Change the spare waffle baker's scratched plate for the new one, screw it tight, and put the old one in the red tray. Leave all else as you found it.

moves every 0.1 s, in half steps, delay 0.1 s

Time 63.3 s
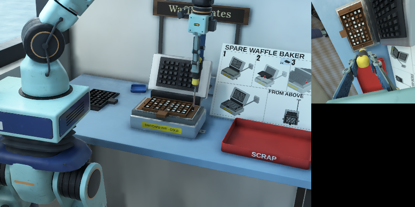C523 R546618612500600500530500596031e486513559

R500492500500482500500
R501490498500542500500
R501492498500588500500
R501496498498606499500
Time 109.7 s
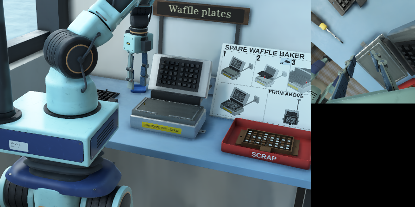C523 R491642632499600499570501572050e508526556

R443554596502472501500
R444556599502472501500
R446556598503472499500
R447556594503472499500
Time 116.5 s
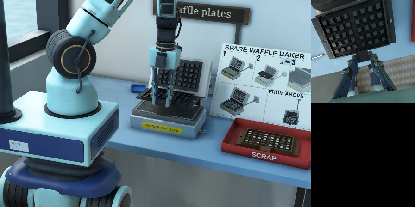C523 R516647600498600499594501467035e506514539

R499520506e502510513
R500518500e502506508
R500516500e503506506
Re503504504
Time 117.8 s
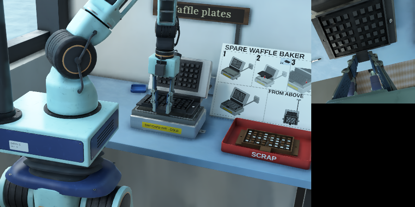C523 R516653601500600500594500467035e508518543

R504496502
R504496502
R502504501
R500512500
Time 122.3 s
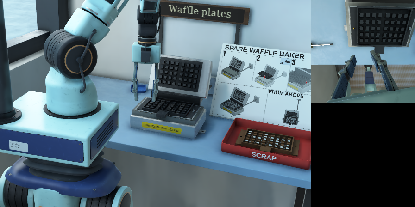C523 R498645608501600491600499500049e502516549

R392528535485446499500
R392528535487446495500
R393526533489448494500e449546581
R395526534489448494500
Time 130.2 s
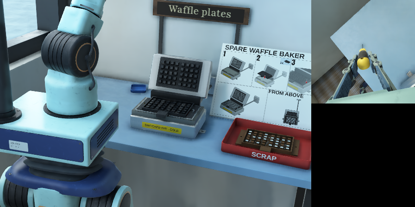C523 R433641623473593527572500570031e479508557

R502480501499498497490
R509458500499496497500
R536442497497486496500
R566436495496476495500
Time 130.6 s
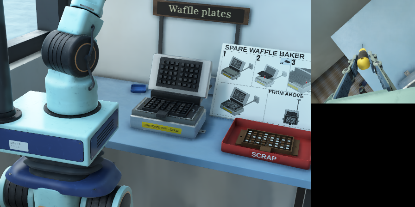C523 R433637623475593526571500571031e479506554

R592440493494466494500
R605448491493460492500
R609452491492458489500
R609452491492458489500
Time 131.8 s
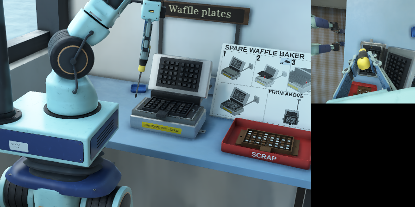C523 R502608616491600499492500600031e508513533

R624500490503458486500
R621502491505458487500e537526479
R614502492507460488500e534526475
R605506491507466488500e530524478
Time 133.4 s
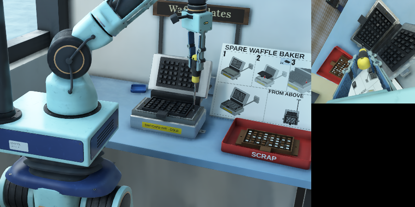C523 R544616612507600504445500583031e521523526

R500508500
R497508501
R499510502
hold
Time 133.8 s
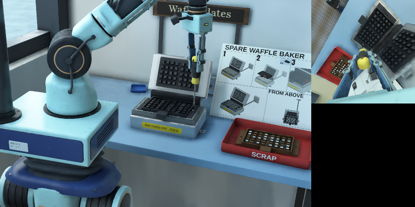C523 R544617611506600504445500583031e521524526

hold
R500508500502548501500
R497508501500598500500
R498508504498614499500e473482533
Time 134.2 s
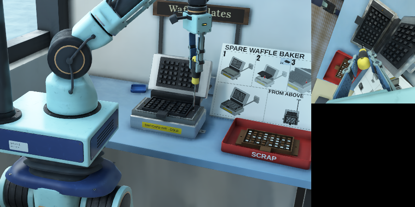C523 R544617611506600503467499594031e520523527

R500508504498616499500e478490536
R504508502499616502500e481494535
R504508502498616499500e481496535
R502508501496620498500
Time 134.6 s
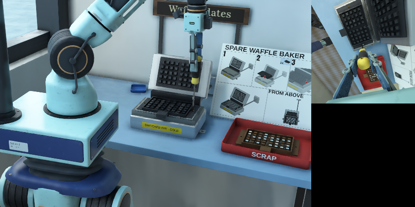C523 R544617612505600497551500586031e515520535

R504508500496616498500
R505508498497616501500
R505508498497616501500
R504508497496616500500e492502519
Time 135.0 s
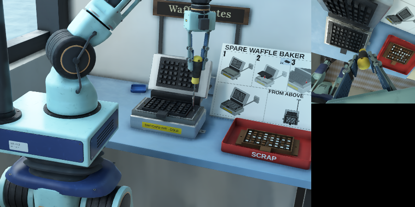C523 R545617613500600494599501515031e511519541

R502508496496618500500e492502514
R503508495496618500500e489498512
R501508494495618502500e487496511
R501508494495618502500e485492510
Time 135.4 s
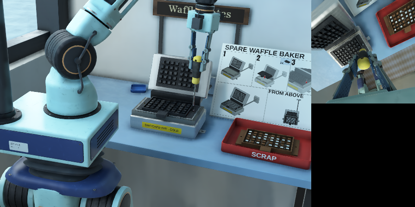C523 R546617613495600496575501433031e509518544

R499508493495618502500e485490508
R499508493495616502500
R497508494495616502500
R497508494495618502500
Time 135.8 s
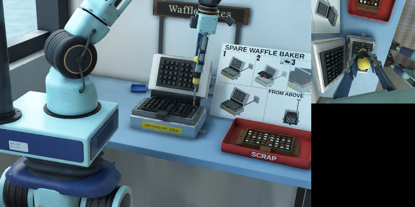C523 R546617612492600502496502400031e505515544

R494510494496616503500
R494510494496618503500
R495510497496616503500e474488511
R494510499495616504500e474492513
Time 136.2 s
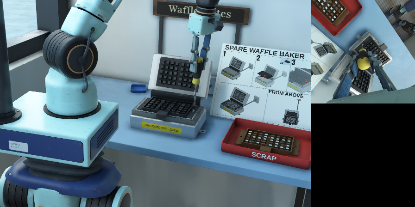C523 R546617611496600508420502440031e497511545

R494510499496608503500e474494515
R494510499496570503500e483498511
Re496502507
hold
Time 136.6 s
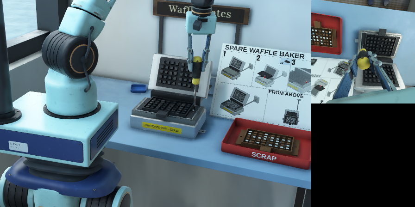C523 R545617611501600508400501498031e491508547

hold
R500500500
R499492502499494502500
R503490504500454500500
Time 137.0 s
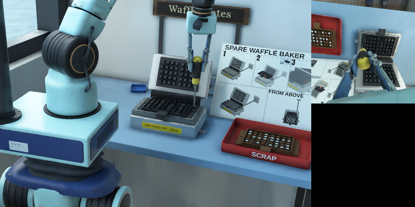C523 R545617611500600508400500498031e492509547

R504492502500410500500
R505498503502390501500
R505500503502388501500
R503498504502390501500e534518491
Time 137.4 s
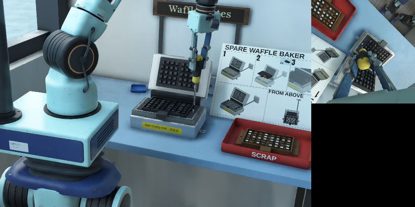C523 R546615611495600506423500436031e496511546

R501500503502390501500
R501500503502388501500
R500500504502388501500
R499500506503390499500
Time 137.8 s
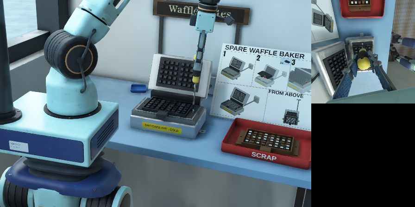C523 R546615612492600500497500400031e503515545

R498500504503388499500e523514496
R496500503500388500500
R496500503502388501500
R495500502502386501500
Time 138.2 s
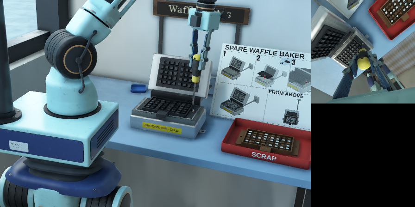C523 R546615613494600494573500432031e507518545

R496500500502388501500
R496500500500390500500e513504484
R496500500501390498500
R496498498502388501500
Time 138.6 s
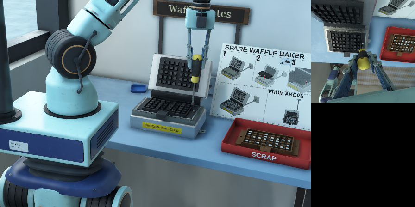C523 R545615613501600492599500511031e510519543

R496498498502388501500
R497500496502388501500e517502468
R498500495502390501500
R500500496502390501500
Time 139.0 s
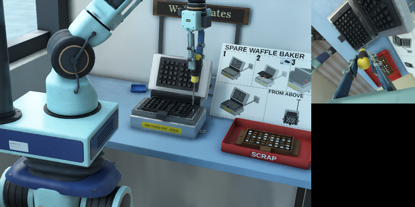C523 R544615613506600496557500582031e512518537

R499500497502394501500
R499502497500420500500
R499504497500450500500e515510481
R498508499500476500500
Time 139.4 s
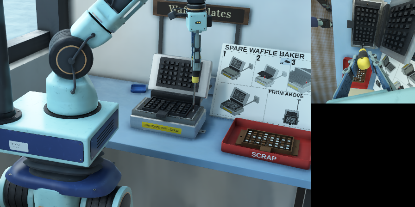C523 R544616612507600501492500600031e516520531

R500512500
R500508500
R500504500
hold
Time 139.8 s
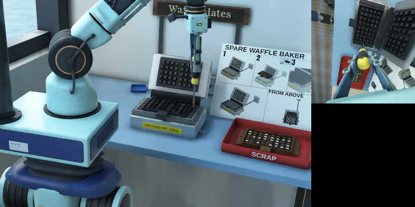C523 R544617612507600501485500599031e518521530

hold
R499506502500550500500
R500508504500598500500
R500508504497616501500
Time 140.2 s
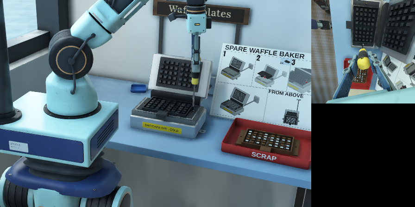C523 R544617612507600500510500600031e516520531

R501508503498618499500e484498534
R502508501498618499500
R504508502497616501500
R504508502497618501500
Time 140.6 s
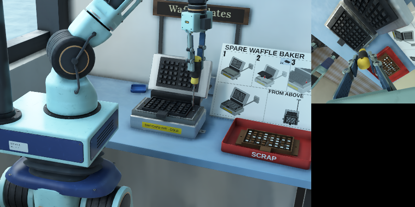C523 R544617613504600495582500557031e512519538

R503508499496620500500
R501510498496616500500e492502519
R502510496497620501500e492500514
R502510496497620501500e491498513
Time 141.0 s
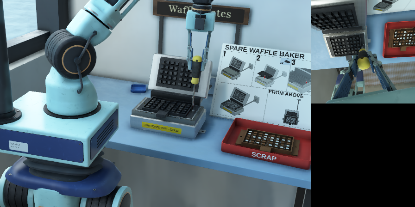C523 R545617613498600494596500471031e509519543

R502510496496616503500e490498510
R500510496496618503500e488494509
R498510495496618503500e485492508
R497510496496620503500e483490507
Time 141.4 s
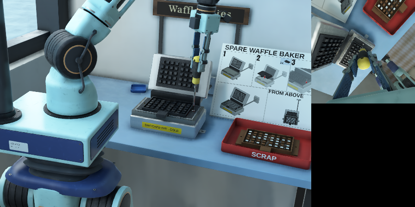C523 R546617613493600499539501408031e507517545

R497510496496616503500
R496510495496618503500
R496510495498618504500
R495510497498618504500
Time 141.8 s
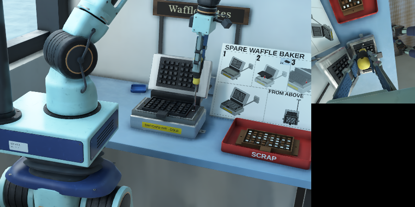C523 R546617612494600505454502411031e501513545

R494510499498618504500
R491510500496616503500e474488511
R493508501498610504500e474490511
R496502500500568504500e483494507
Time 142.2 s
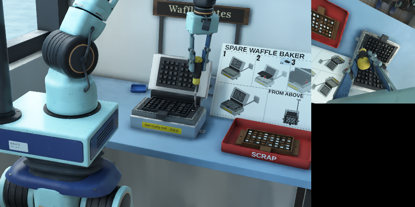C523 R545617611500600508402501478031e494509547

R497494501500518504500
R502490501499458502500
R504492502502412501500
R504498502503392499500
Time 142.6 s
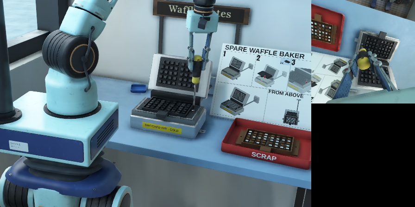C523 R545616611498600507403500474031e493509548

R504500502503388499500
R501498503502388501500e534518491
R501498503502388501500
R503500504502390501500
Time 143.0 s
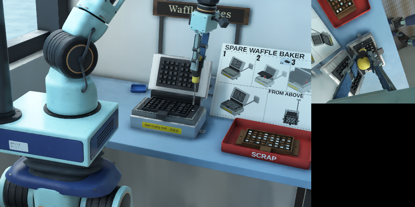C523 R546615612493600504456500410031e499512546

R500500504502388501500
R497500505503386499500
R498500504503390499500e521514495
R496500503501388498500
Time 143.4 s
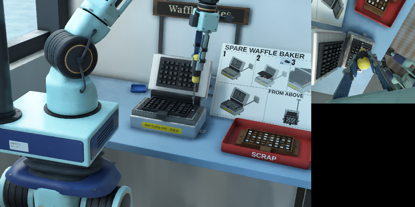C523 R546615613492600498538501408031e505516546

R498500504500388500500
R495500502502386501500
R496500500502388501500e515504485
R496500498502388501500
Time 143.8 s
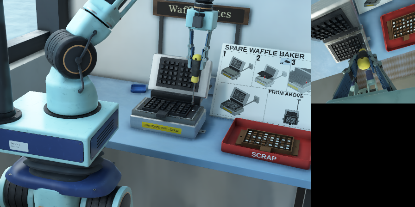C523 R545616613497600493595501469031e508518545

R496500498500390500500
R496500500502390501500
R496498498503386499500e513500473
R498498495503386499500
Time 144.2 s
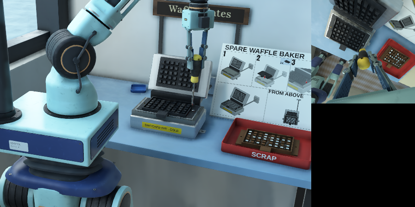C523 R544615613503600494586500550031e510518541

R497498496502388501500
R499500497500390500500
R500502496500392500500e525510466
R500502496502420501500
